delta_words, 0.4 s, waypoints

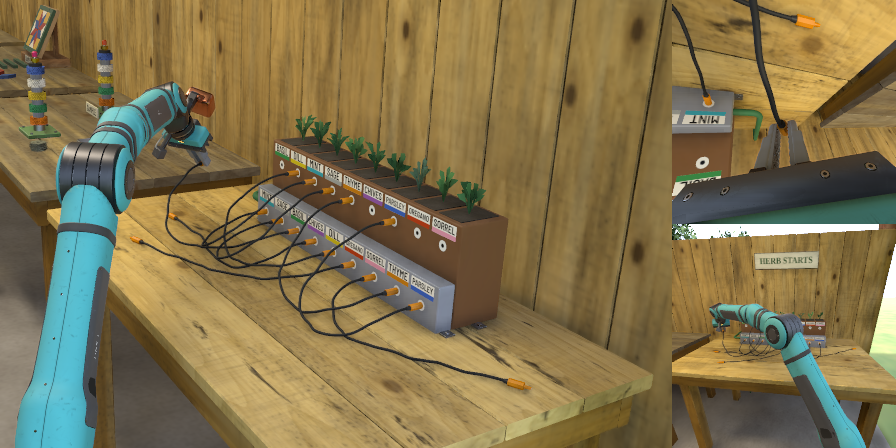R -311 567 2101, 30 75 59, -89 0 46, 12. Base. Camera 1547, 2 32 95, 100 -5 0

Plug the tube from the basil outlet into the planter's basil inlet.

R right 138 up 18 near 47 cw 27 close 12 B500500500
